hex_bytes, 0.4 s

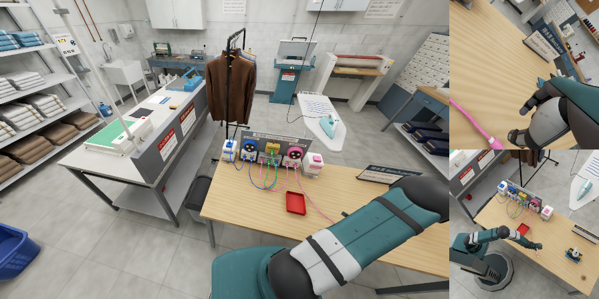R 700 828 285, 12 98 -14, 80 -1 60, 17, tips 15 25 125, 15 70 126, 6 43 74. Base. Camera 1726, 0 69 72, 100 0 0

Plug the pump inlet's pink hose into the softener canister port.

72F7A29BF81B7947F8D3E800800800800800800800800800800800800
